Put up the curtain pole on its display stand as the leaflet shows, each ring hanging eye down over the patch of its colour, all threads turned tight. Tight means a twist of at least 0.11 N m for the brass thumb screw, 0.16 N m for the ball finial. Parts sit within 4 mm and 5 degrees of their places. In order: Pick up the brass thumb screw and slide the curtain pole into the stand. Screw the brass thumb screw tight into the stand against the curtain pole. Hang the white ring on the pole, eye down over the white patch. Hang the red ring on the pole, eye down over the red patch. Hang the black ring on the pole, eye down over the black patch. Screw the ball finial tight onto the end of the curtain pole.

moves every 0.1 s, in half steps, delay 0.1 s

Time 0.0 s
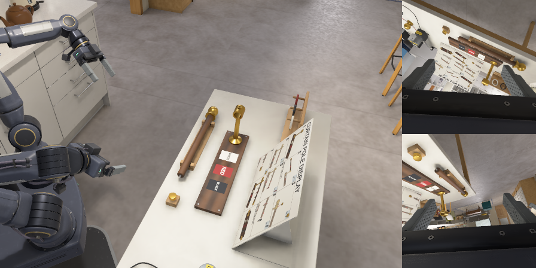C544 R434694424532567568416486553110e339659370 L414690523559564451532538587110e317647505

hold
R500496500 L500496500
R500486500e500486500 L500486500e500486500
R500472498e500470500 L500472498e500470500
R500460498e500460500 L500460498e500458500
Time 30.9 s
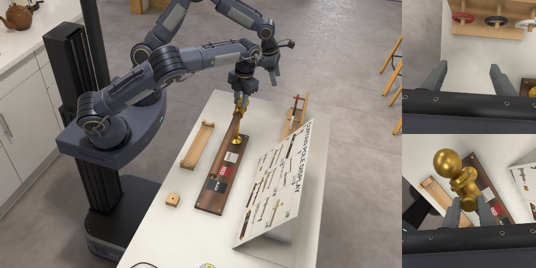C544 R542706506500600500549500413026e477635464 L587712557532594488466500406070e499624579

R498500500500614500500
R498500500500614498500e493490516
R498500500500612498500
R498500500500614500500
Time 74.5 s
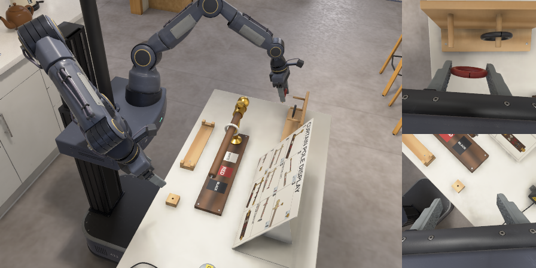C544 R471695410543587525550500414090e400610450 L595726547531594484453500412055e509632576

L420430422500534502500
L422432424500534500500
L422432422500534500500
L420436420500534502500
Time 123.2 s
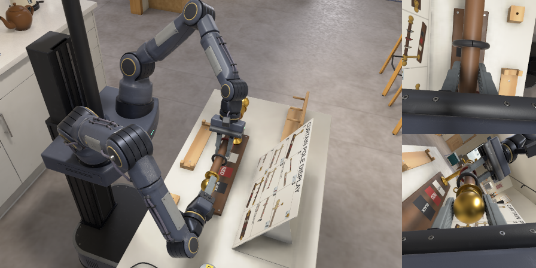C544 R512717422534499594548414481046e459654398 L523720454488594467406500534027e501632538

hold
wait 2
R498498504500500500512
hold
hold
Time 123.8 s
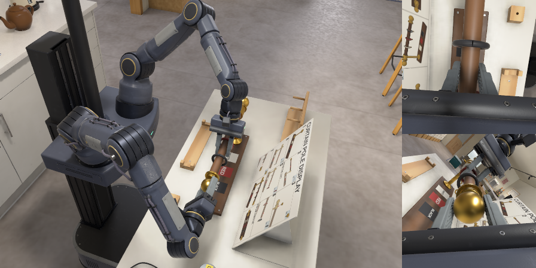C544 R512717422534499594553417480046e459654398 L523720454488594468406500534027e501632538

hold
hold
R500498502
R500498502495502488500e506502504
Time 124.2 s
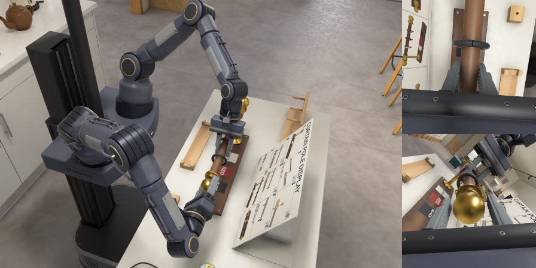C544 R512717422534498594553417480058e459654398 L523720454488594468406500534027e501632538

R498498502488502467500
R498498502479502441500
R498498502470502414500
R498498502463502398500
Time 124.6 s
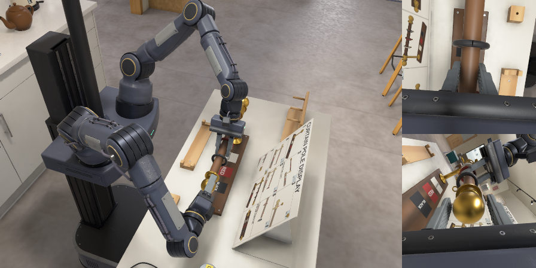C544 R512717422535498594515401493058e458654397 L523720454488594468406500534027e501632538

R498498502461502392500
R498498502461504394500
R500500502461504392500e489506487
R500498502461502394500
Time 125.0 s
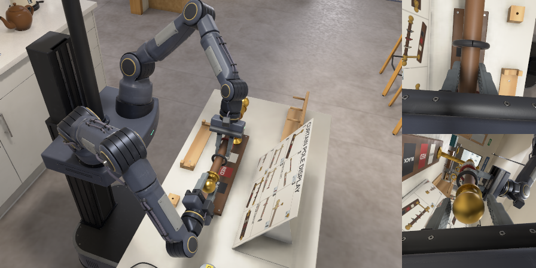C544 R512717422535498593434428523058e454654394 L523720454488594468406500534027e501632538

R500498502461502392500
R498498500461504392500
R498500502461504392500
R498498502461502394500
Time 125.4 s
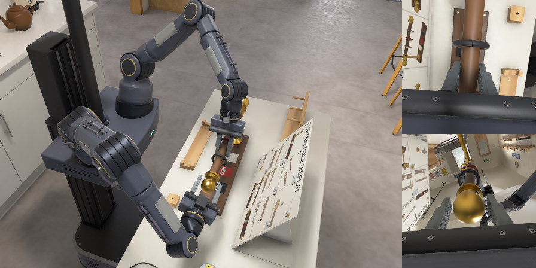C544 R512718422536497593407494536058e450656390 L523720454488594468406500534027e501632538

R498498502461502394500e491508490
R500498502461504392500
R500498504461502394500
R498496502461502392500
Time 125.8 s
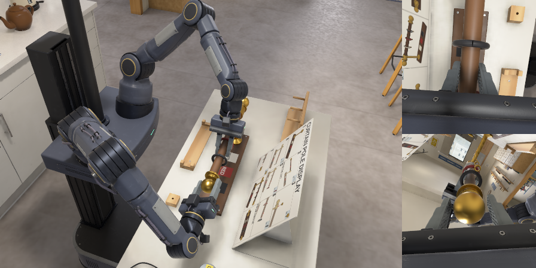C544 R512717422535497594434570527058e447658387 L523720454488594468406500534027e501632538

R498496502461502392500
R498498502461504394500
R498498502461504394500
R498498502465502404500
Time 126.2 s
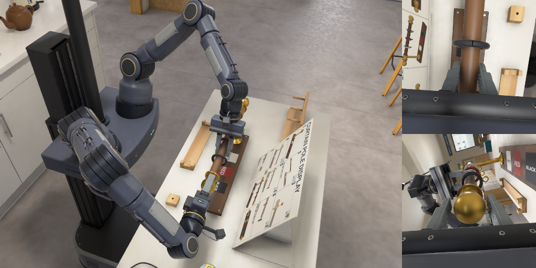C544 R512717422535496594506600502058e443660384 L523720454488594468406500534027e501632538

R500498502474502427500
R500498504484502455494
R498498504493500480500
hold
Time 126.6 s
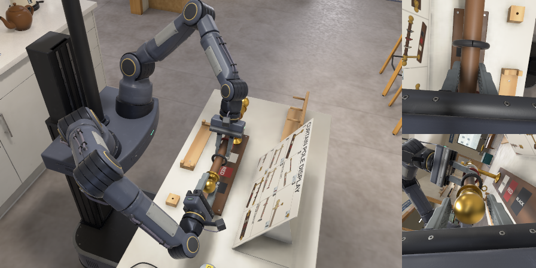C544 R512717422534496594542590488058e441662382 L523720454488594468406500534027e501632538

hold
hold
R498500502500500500494
hold
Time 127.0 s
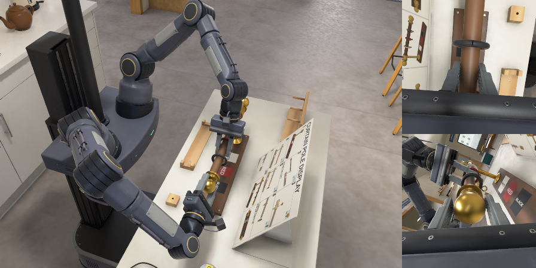C544 R512717422534496594542590488047e441662382 L523720454488594468406500534027e501632538

R498498502498500500494
Re506496504
hold
R500498502503500512500
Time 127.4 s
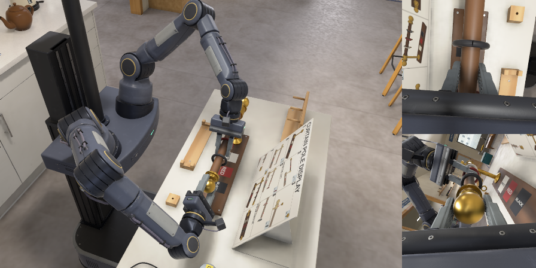C544 R512717422534497594542590488046e441661383 L523720454488594468406500534027e501632538

R498498502512500533504
R498498502521500559500
R498498504530498586500
R500498502535496602500
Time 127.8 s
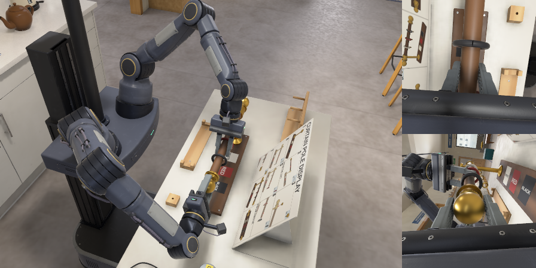C544 R512717422535497594493600506046e443660384 L523720454488594468406500534027e501632538

R500498502539496608500
R498498504539498608500
R498498504539498606500
R498498504540498610500e525492519
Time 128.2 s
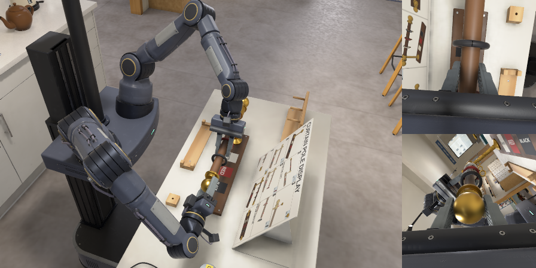C544 R512717422535497594434570528047e447658387 L523720454487594468406499534027e501632538

R498498504540496610500
R498498504535496598500
R498500504528498578500
R500498502517500551504
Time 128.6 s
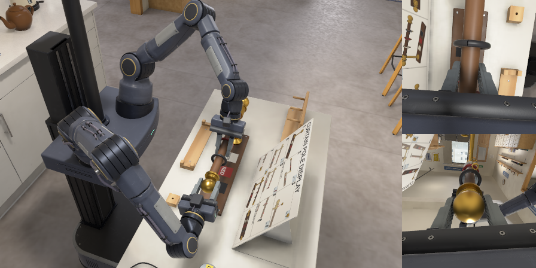C544 R512717422536497593407504536047e451656390 L523720454487594468406499534027e501632538

hold
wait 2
R498500504500500502504
hold
hold
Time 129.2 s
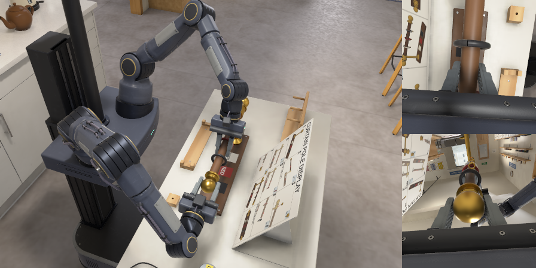C544 R512717422536498593407493536046e451655391 L523720454488594468406499534027e501632538

hold
hold
hold
R500498504
hold
hold
R500498504500500500524
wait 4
R498498504
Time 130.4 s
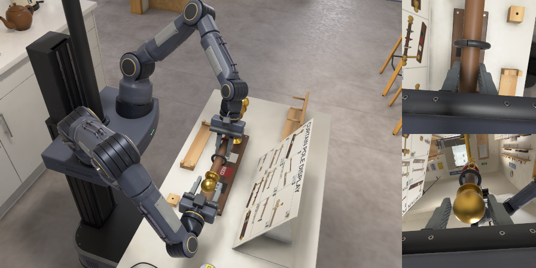C544 R512717422536497593407493536071e451656391 L523720454488594467406500534027e501632538

hold
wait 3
R498498500
R496498494
R491500484
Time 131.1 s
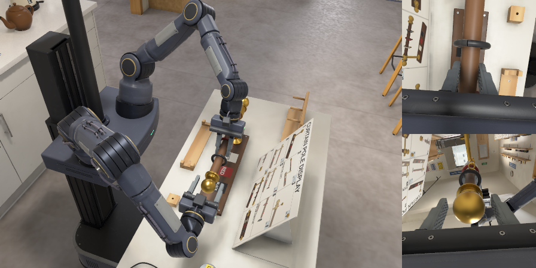C544 R512717421536497593407493536070e451656391 L523720454488594467406500534027e501632538

R487500473
R482498465 L498498502500500498500
R476494461 L498498502498500494500
R468486466 L500496502497500490500
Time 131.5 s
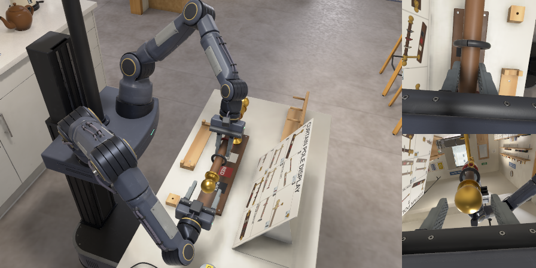C544 R508717413536498593407493536070e448657388 L523720454490594467406502534027e500631538

R459478478 L500496502495500484500
R450470491 L500496502493500482500
R444464501 L502496502493500482500
R444462505 L502498502493498480500
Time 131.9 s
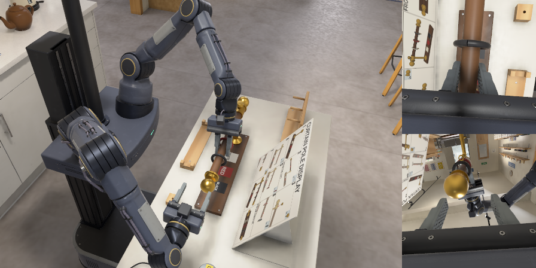C544 R497711411536498593407493536070e442650388 L524720454502592462407516534027e497628540

R450464505 L502498502493498480500
R460472504 L500496502495500484500
R472480503 L500496502497498486500
R486490503 L500498502499498490500
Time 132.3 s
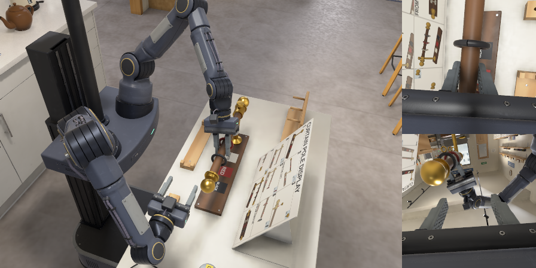C544 R490706412536498593407493536070e436644390 L524720453511590459410526533027e493625540

R494496504
hold
hold
L500494502498498498500
L500492502498498496500
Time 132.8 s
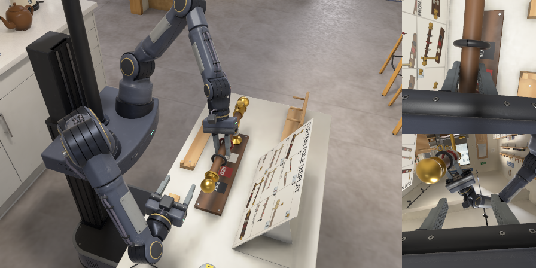C544 R489706412536497593407493536070e436643390 L524720453513590458410528533027e492624540

L498492500
L496494498
L496496498
hold
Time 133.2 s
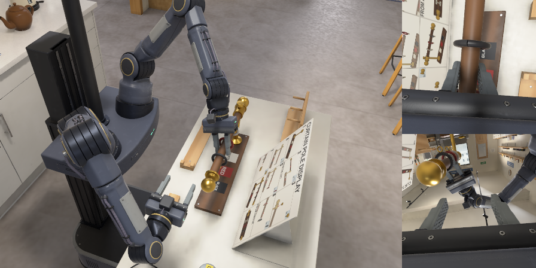C544 R490706412536498593407493536070e436643390 L524719453514589458410530532027e492624539

R498498502 L496500500
L496502500500500500538
hold
hold
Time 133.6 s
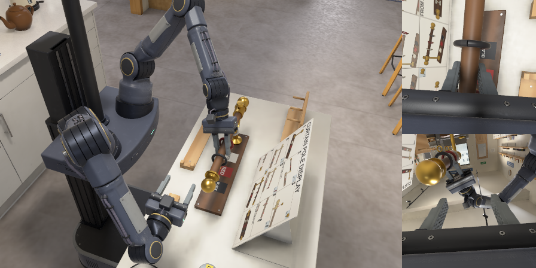C544 R489705412536497593407493536070e436643390 L524719453515590458410530533034e491624539

hold
hold
hold
hold
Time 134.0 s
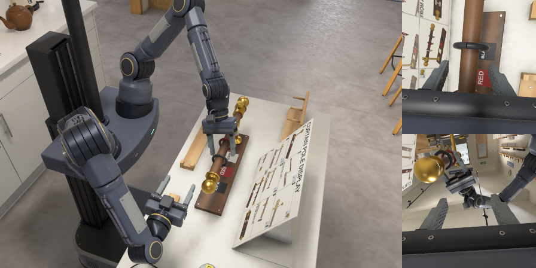C544 R489706412536497593407493536070e436643390 L524720453514590458410530532065e492624539

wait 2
L498490504
L496480504
L494460506
L492444510500500502525
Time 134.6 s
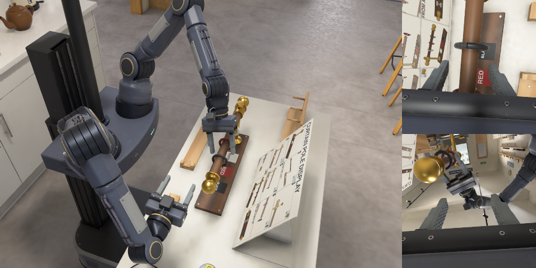C544 R489706412536497593407493536070e436643390 L523714453514590458410530532065e490622541

L495432522502500506500
L502430536503500512500
L511436555507500520500
L519442569509500526500
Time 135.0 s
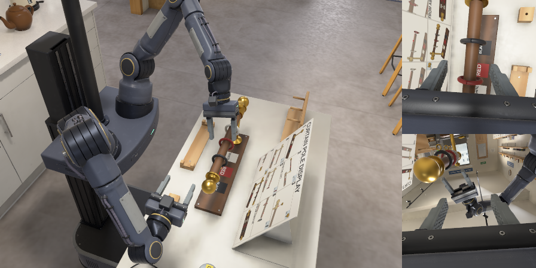C544 R489705412536497593407493536070e436643390 L525700462505592461407518533090e487620549

L518454571511500527500
L519460565509500524500
L514472547507500518500
L508482532505500512500
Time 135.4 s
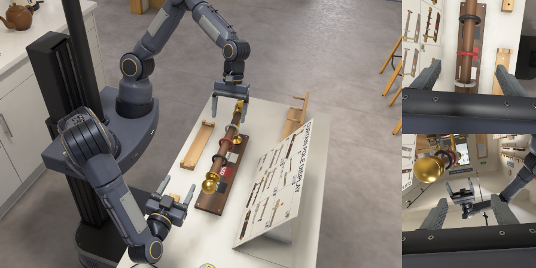C544 R490705412536497593407493536070e436643390 L528693473491594466406503533090e489621555

L501492516
L500496506500500502500
hold
hold
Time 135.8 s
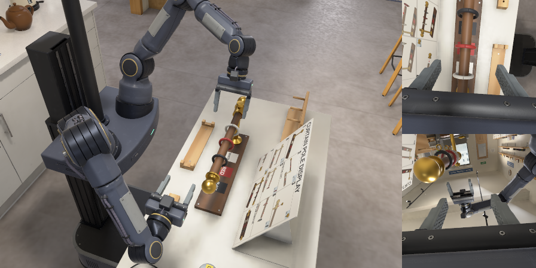C544 R489705412536497593407493536070e436643390 L529692475488594467406500534090e489621555

hold
hold
hold
hold
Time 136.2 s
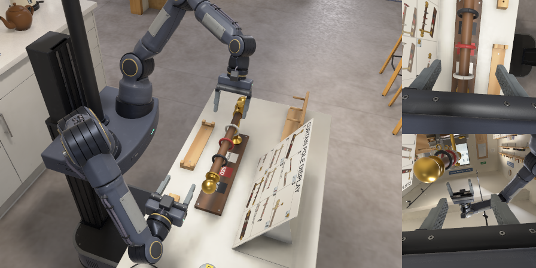C544 R489705412536497593407493536070e436643390 L529692475488594467406500534090e489621555

hold
hold
hold
hold
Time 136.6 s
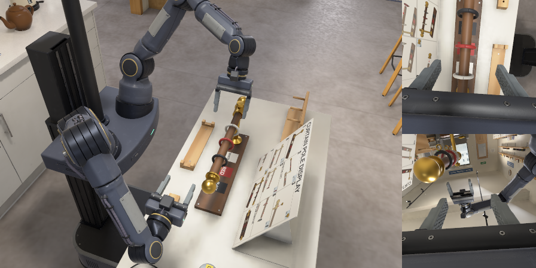C544 R489705412536497593407493536070e436643390 L529692475488594467406500534090e489621555

done
